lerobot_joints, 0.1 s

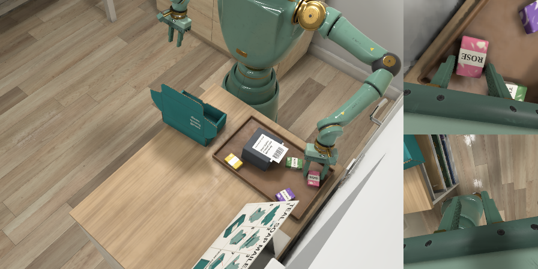R joints 113 57 -101 142 -128 101 55, 369 -204 979, 21 0 -98, 0 -100 0, 36. L joints 41 87 -58 100 78 -58 67, 442 556 823, 34 18 -92, 46 -89 0, 54. Torso joints 289. Base. Camera 1219 616 2061, -43 -34 -84, -64 77 2
{"right_j1.pos": 112.8, "right_j2.pos": 56.7, "right_j3.pos": -100.8, "right_j4.pos": 142.2, "right_j5.pos": -128.2, "right_j6.pos": 100.6, "right_j7.pos": 54.6, "right_grip.pos": 33, "left_j1.pos": 41.1, "left_j2.pos": 87.2, "left_j3.pos": -57.8, "left_j4.pos": 100.0, "left_j5.pos": 78.3, "left_j6.pos": -57.6, "left_j7.pos": 67.1, "left_grip.pos": 49, "t1.pos": 288.7, "forward.pos": 0.0, "left.pos": 0.0, "turn_left.pos": 0.0}

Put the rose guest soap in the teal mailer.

{"right_j1.pos": 112.8, "right_j2.pos": 56.6, "right_j3.pos": -100.8, "right_j4.pos": 142.2, "right_j5.pos": -128.2, "right_j6.pos": 100.6, "right_j7.pos": 54.6, "right_grip.pos": 33, "left_j1.pos": 41.1, "left_j2.pos": 87.0, "left_j3.pos": -57.8, "left_j4.pos": 99.9, "left_j5.pos": 78.4, "left_j6.pos": -57.7, "left_j7.pos": 67.0, "left_grip.pos": 30, "t1.pos": 288.7, "forward.pos": 0.0, "left.pos": 0.3, "turn_left.pos": 0.0}
